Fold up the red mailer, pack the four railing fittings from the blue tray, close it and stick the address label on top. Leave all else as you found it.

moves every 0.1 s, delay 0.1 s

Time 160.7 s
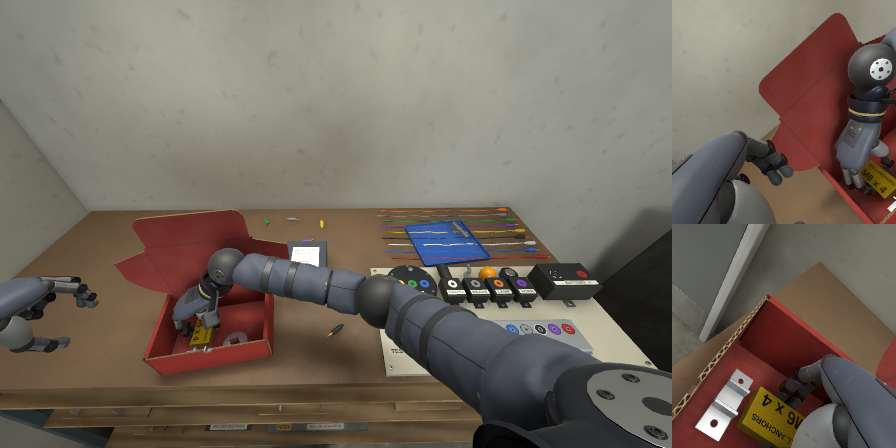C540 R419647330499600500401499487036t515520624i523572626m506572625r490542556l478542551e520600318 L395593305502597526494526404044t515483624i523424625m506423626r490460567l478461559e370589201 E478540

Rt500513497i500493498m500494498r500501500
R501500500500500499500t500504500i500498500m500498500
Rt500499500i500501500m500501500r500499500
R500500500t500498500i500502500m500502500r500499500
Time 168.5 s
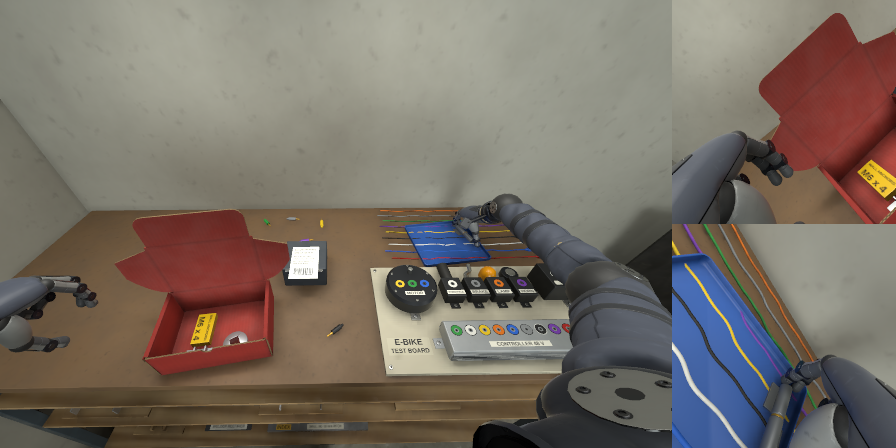C539 R611646415523597509472498596093t515493624i524601625m507601625r490540566l479539560e603583310 L395593305502597526494526404044t515483624i523424625m506423626r490460567l478461559e370589202 E478540

Rt500504500i500495500m500495500
Rt500504500i500495500m500495500
Rt500504500i500495500m500495500
Rt500504500i500501500m500495500
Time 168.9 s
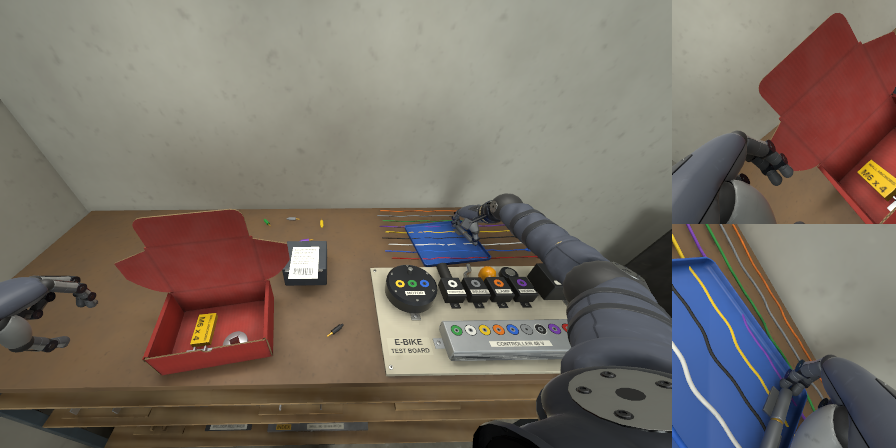C540 R611646415523597510470497595080t515499625i524593625m506594625r490540566l479539560e603584310 L395593305502597526494526404044t515483624i523424625m506423626r490460567l478461559e370589202 E478540

Rt500499500i500502500m500495500
Rt500502500i500498500m500499500
Rt500510501i500493501m500496500r500500499l500501498
Rt500518501i500491501m500494500r500500497l500500497
